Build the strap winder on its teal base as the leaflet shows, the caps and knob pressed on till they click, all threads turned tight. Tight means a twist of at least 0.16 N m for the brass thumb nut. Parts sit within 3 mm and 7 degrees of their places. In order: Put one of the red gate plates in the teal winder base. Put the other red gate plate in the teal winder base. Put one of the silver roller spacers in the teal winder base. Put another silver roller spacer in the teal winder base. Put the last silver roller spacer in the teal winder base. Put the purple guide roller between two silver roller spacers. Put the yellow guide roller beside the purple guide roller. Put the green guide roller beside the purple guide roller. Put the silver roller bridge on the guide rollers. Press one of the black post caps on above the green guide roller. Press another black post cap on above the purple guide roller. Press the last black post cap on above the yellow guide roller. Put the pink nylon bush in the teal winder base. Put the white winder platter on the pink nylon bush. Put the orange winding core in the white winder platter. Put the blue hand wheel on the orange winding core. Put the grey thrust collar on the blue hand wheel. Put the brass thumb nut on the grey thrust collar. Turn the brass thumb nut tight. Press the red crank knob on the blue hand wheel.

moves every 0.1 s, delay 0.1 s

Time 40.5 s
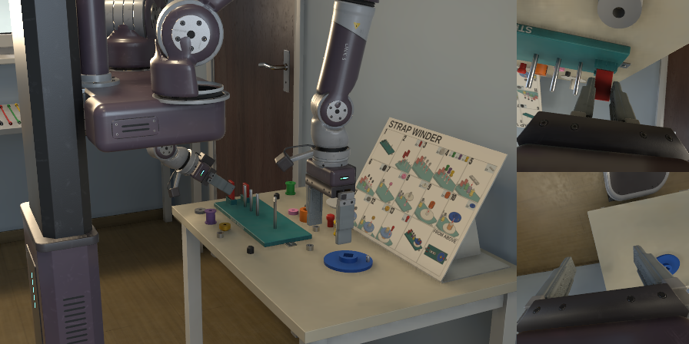C516 R536613546501600500459500591094e540486546 L483642706574559534458500591027e440539687

hold
L501501500
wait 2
L500502499
hold
L500502500
hold
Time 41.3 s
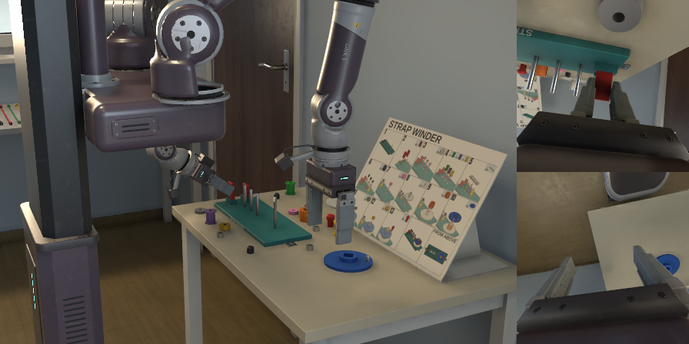C516 R536613546501600500459500591094e540486546 L483643706573559534458500591027e440540687

L500500499
L500501499
L500501499
L500501499
L500501499
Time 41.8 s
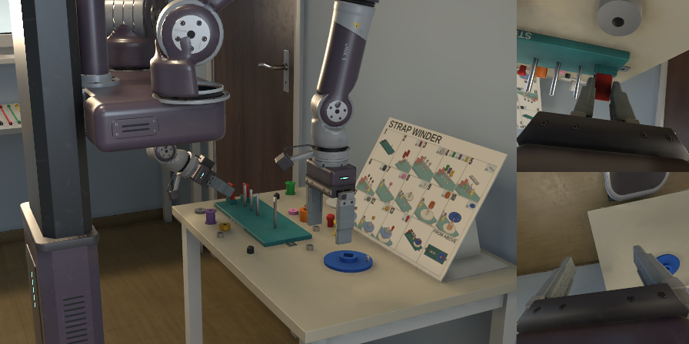C516 R536613546501600500459500591094e540486546 L483644706574559534458500591027e440541687

L499501499
L499502499
L500502499
L500501499
hold
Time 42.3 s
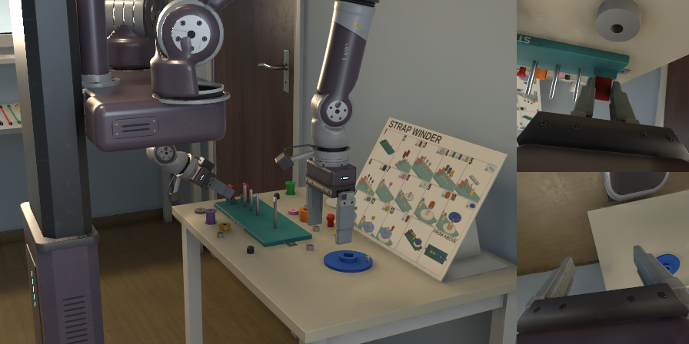C516 R536613546501600500459500591094e540486546 L483645706574559534458500591027e440542687

L499501499
hold
L500502500500500500500
L500503500500500500500
hold
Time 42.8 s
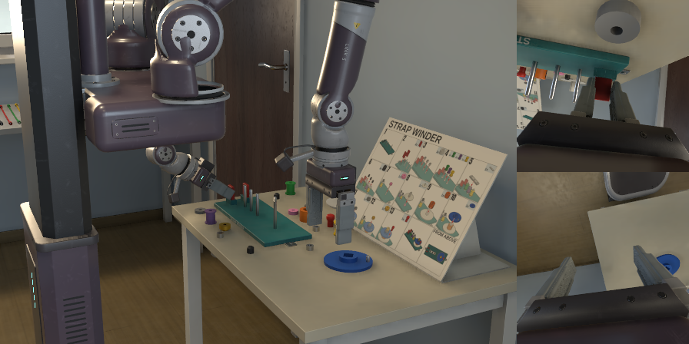C516 R536613546501600500459500591094e540486546 L483645706574558534458500591027e439543687

L500502500500500500500
L500502500500500499500
hold
L501501500499500499500
L500500500500500500500
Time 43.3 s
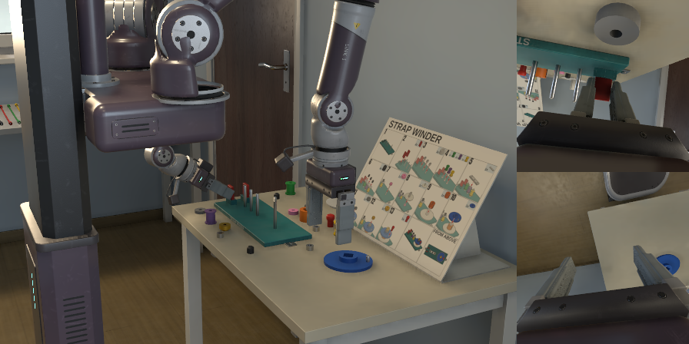C516 R536613546501600500459500591094e540486546 L482645706576556534459500591027e438544686

hold
hold
hold
hold
L500500500500500500510
hold
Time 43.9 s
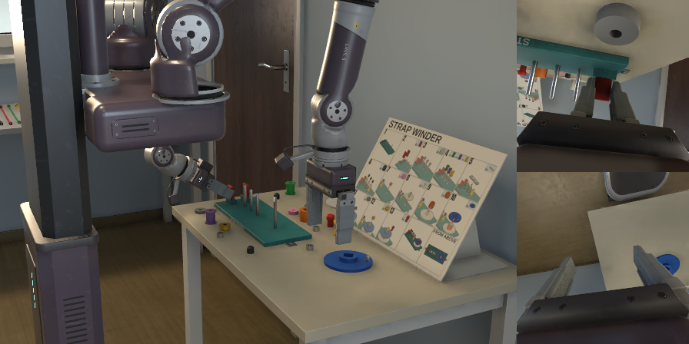C516 R536613546501600500459500591094e540486546 L482645706576556534459500591027e438544686

hold
hold
L499497499
L499491499
L499483498
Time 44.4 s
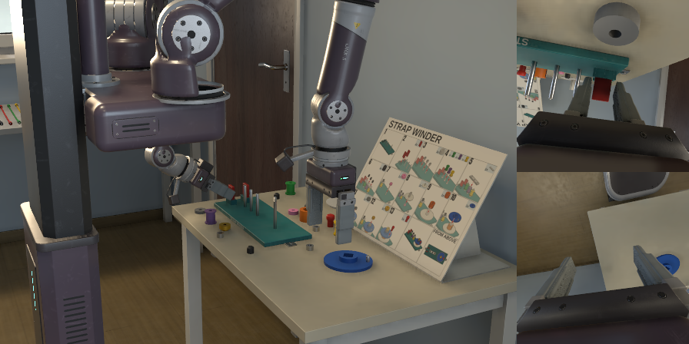C516 R536613546501600500459500591094e540486546 L483645706575556534458500591037e438543687

L499472494499499503500
L499465487497498507503
L500477468494495515500
L499496448491492523500
L497509439490490528500
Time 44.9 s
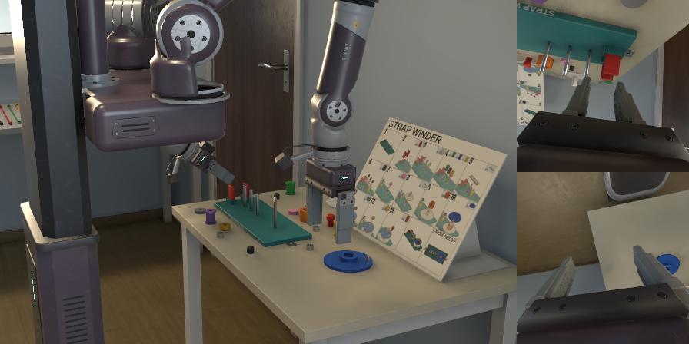C516 R536613546501600500459500591094e540486547 L482633700566566535454499589040e445526686

L495515440491488529500
L494516442486490527500
L495515444478493523500
L495513446477494519500
L495511450481494517500
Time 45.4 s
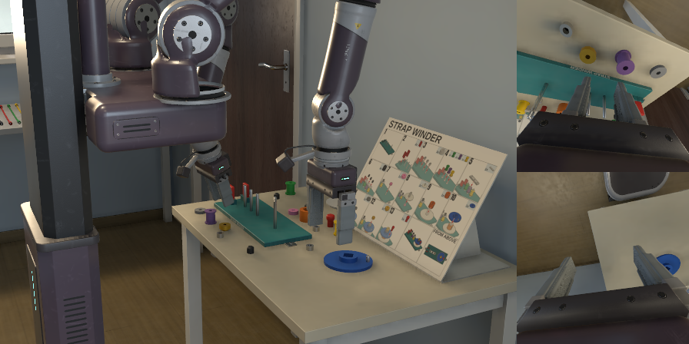C516 R536613546501600500459500591094e539486547 L481641665517597516441497580040e483517664

L497508462487496512500
L499506474493498508500
L499503486496499504500
hold
hold
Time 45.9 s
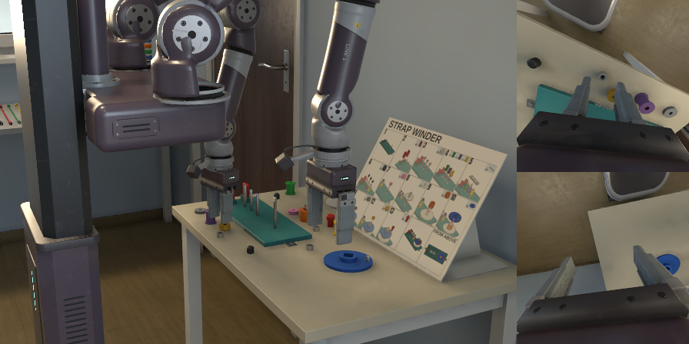C516 R536613546501600500459500591094e539486546 L480644650500600501437499577040e490519656

hold
hold
hold
L500507500
L500514500
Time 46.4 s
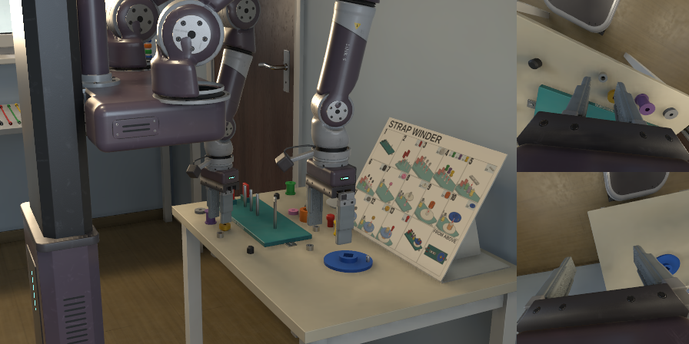C516 R536613546501600500459500591094e539486546 L480644650500600500436500577040e490519657

L500519501
L499520501
L499516500
L500509499501500500460
L500504500
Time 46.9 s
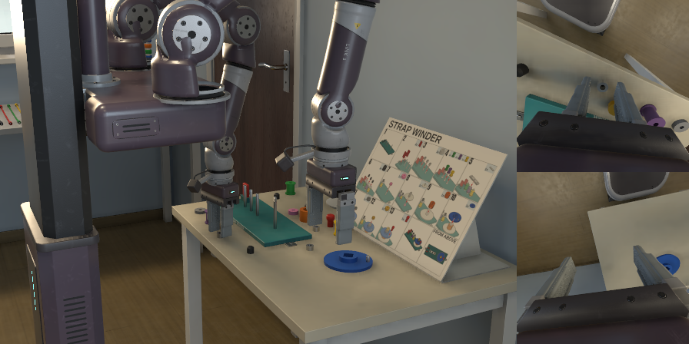C516 R536613546501600500459500591094e539486546 L480654650500600500436500577040e490528657

hold
hold
L499498500
L499493500
L500485501
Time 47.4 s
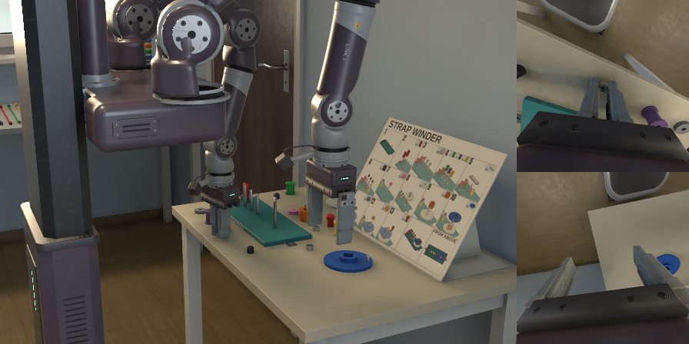C516 R536613546501600500459500591094e540486546 L480655650500600500436499577017e490529656

L502475507
L504468517
L508467532
L512470544500499500500
L515475551
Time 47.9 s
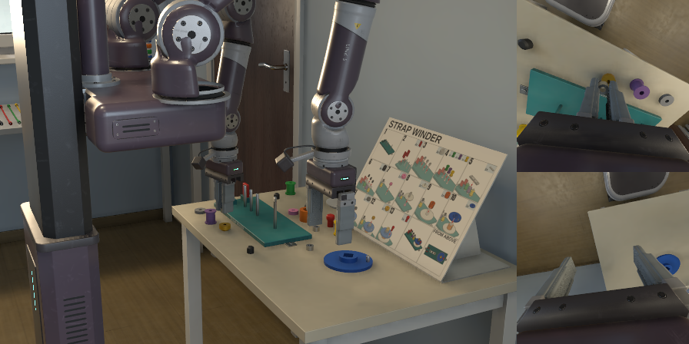C516 R536613546501600500459500591094e540486546 L483640661500600500436500577017e487515662

Re499500500 L515478554e489480527
Re500500500 L516481555e488486523
L516485553
L513493547
L510501540501500499500
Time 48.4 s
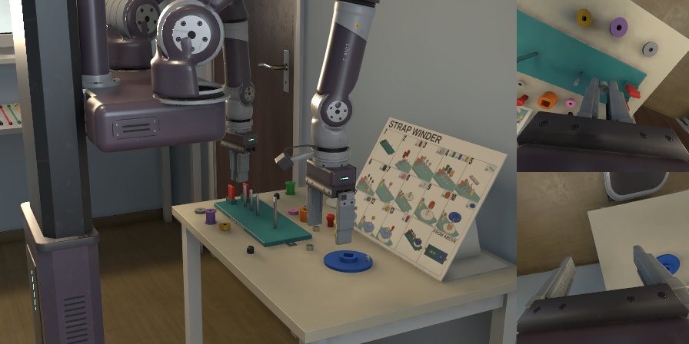C516 R536613546501600500459500591094e539486546 L492630692500600500436500577017e480506677

L506509524
L502512510
L500508502
hold
hold
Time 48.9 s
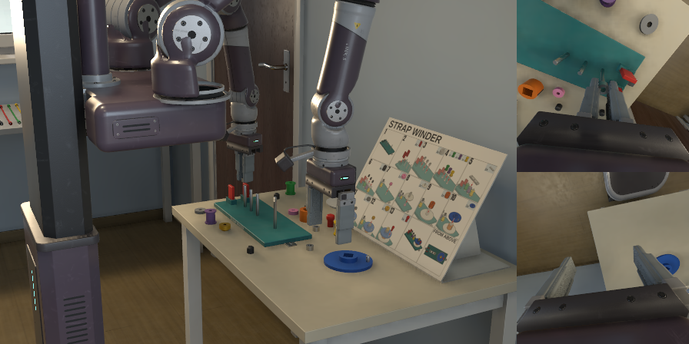C516 R536613546501600500459500591094e539486546 L494634699501600501436500577017e479511680

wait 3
L499500499
L500502499500499501500
L500503500
L500503500
L500503500
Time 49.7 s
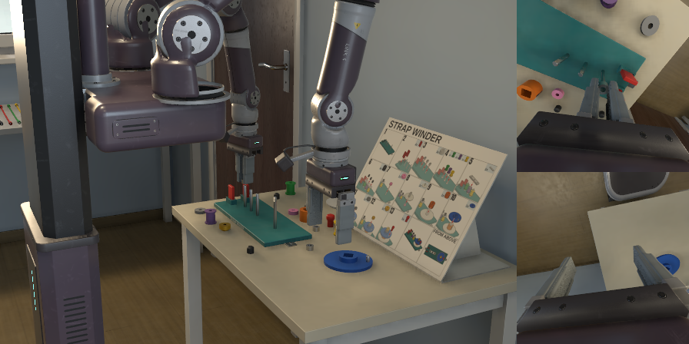C516 R536613546501600500459500591094e539486546 L494635699500600501435499576017e479512680

L499504499
L499504499
L499504500
L500504500
L500505500
